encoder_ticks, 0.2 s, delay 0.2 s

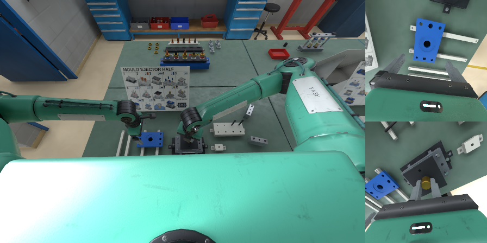R joints 80 22 -113 125 -114 74 -49, 350 -42 145, 0 0 -100, -37 -93 0, 24. L joints 77 52 -111 127 64 -71 -9, 397 214 136, 0 0 -100, -100 1 0, 110. Torso joints 828. Base. Head -2 61. Camera 121 -1 751, 48 -1 -88, -3 -100 0
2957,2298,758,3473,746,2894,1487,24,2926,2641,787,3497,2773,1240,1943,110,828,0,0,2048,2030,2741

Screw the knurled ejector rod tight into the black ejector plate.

2872,2325,842,3473,714,2977,2064,12,2927,2641,788,3498,2774,1240,1944,110,827,0,0,2048,2030,2741
